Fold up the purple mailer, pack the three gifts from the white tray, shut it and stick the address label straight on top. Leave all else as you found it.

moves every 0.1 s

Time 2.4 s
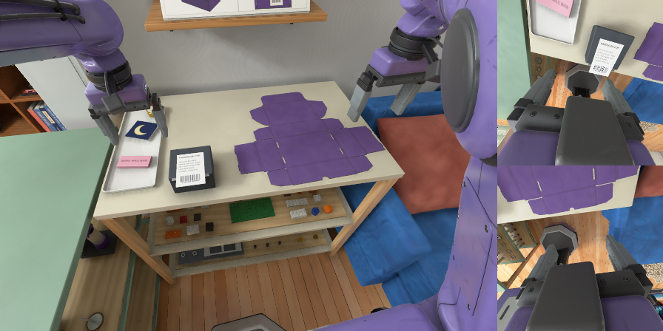C549 R569577352500600500597500523094e537509275 L441587345500600500597500523094e437513263 E487550

hold
R500497500 L500497500
R500491500e500491500 L500491500e500491500
R500483500e500482500 L500482500e500482500
R500474499e500475500 L500474500e500475500
R500469499e501474499 L500469499e500474499
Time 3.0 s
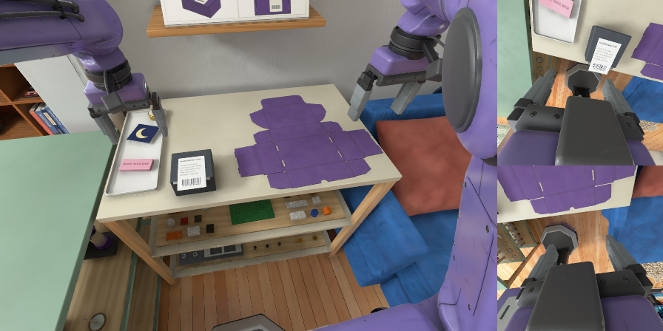C549 R569576352500600500597500523094e537509275 L441587345500600500597500523094e437513263 E487550

R500471500e501475499 L500471499e500475499
R500474500e501476500 L500474500e500476499
R500477500e500476500 L500477500e500477500
R500476500e500476500 L500477501e500476500
R500478500e500476500 L500478500e500476501
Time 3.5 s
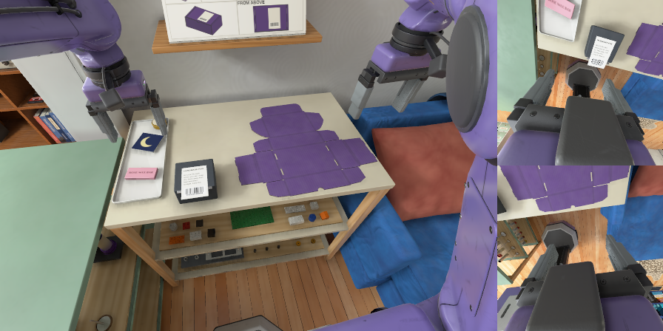C549 R569575352500600500597500523094e537509275 L441585345500600500597500523094e437513263 E487550

R500482500e499477502 L500483500e500477501
Re498485502 L500490499e500485501
L500497500
hold
hold
